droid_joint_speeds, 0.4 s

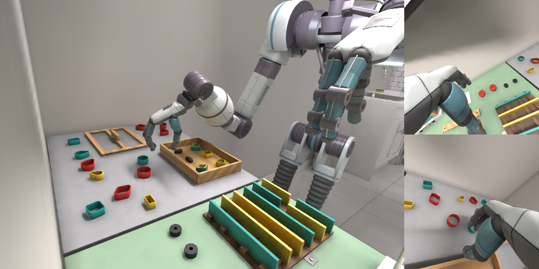R joints 22 14 -10 119 -11 -100 41, 608 -260 90, 0 -1 -100, 82 -57 0, 53, tips 22 21 153, 34 95 154, 9 95 155. L joints 58 61 -35 128 52 -90 50, 598 280 333, 0 0 -100, -100 0 0, 119, tips 22 14 152, 30 -130 154, 6 -130 154. Torso joints 547. Base. Camera 991 404 416, -61 -72 -34, -78 63 7

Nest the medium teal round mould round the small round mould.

[0.05, 0.27, 0.20, -0.30, 0.63, 0.47, -0.53, 0.55, 0.000, 0.000, 0.000, 0.000, 0.000, 0.000, 0.000, 0.000, 0.000, 0.00, 0.01, 0.00, 0.00, 0.00, 0.01, 0.00, 0.00, 0.000, 0.000, 0.000, 0.000, 0.000, 0.000, 0.000, 0.000, 0.000, 0.000, 0.000, 0.000, 0.000]
